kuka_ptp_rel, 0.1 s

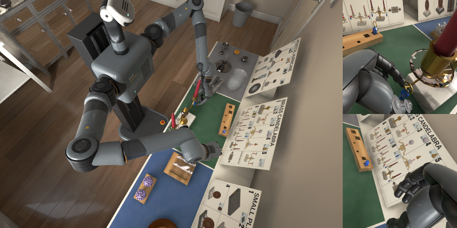R joints 95 81 -94 112 102 -40 3, 601 -181 223, 0 0 -100, 71 70 0, 38, tips 17 20 123, 26 74 125, 6 74 125, -13 40 66. L joints 82 90 -106 131 125 -18 18, 421 132 92, -42 -60 -69, -90 37 22, 11, tips 17 -27 124, 25 -66 125, 6 -44 74, -13 -40 66. Torso joints 595. Base. Camera 539 -428 996, -21 40 -89, 88 47 0

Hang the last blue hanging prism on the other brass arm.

R: PTP_REL {A1 -0.02, A2 -0.04, A3 0.00, A4 -0.06, A5 0.03, A6 0.00, A7 -0.04}
L: PTP_REL {A1 -0.39, A2 0.77, A3 1.80, A4 -1.05, A5 2.19, A6 -2.11, A7 -1.60}
L: GRIP(14.2)
